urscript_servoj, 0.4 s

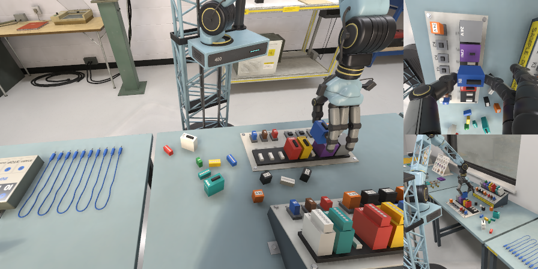R joints -35 37 -38 111 33 41 -1, 678 60 143, 3 -2 -100, 93 -36 4, 51, tips 0 -38 175, 30 94 177, 0 36 177, -30 94 176. Torso joints 517. Camera 964 -509 585, -67 30 -68, 44 90 -3
servoj([-0.6175, 0.6503, -0.6586, 1.9405, 0.5723, 0.7082, -0.0124])
rq_move(170)
set_thumb([0.000, -0.038, 0.175])
set_index([0.030, 0.094, 0.177])
set_middle([0.000, 0.036, 0.177])
set_ring([-0.030, 0.094, 0.176])
set_torso([0.517])

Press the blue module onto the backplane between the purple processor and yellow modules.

servoj([-0.5742, 0.7010, -0.5991, 1.9517, 0.6148, 0.6402, -0.0541])
rq_move(195)
set_thumb([0.000, -0.010, 0.167])
set_index([0.030, 0.095, 0.176])
set_middle([0.000, -0.006, 0.161])
